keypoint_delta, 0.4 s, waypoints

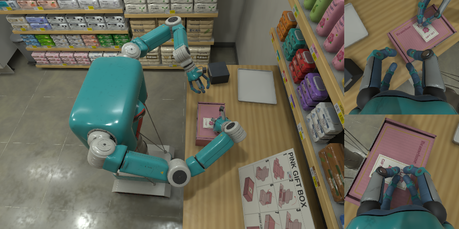R 187 933 547, -18 73 66, 83 48 -30, 14, tips 0 -14 123, 14 0 123, 0 14 123, -14 0 123. L 122 855 705, 51 76 -41, -4 -46 -89, 34, tips 0 24 123, 23 0 123, 0 -24 124, -23 0 123. Base. Camera 1891, -4 84 54, 100 5 0

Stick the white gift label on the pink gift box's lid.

R488509502477487507522514489t500501499i500500499m500527506r490500503 L502501500499497496499502504t500501500i500500500m500501500r499500500 B500500500
